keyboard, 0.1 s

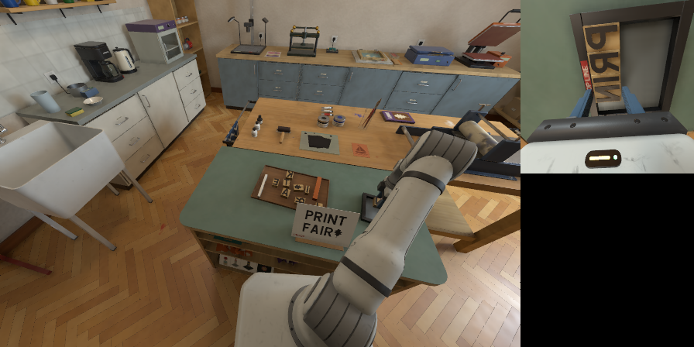R 588 737 511, 1 100 0, -41 0 -91, 54. Base. Camera 769, 0 73 69, 100 0 0

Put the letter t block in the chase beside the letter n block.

> r2 x2
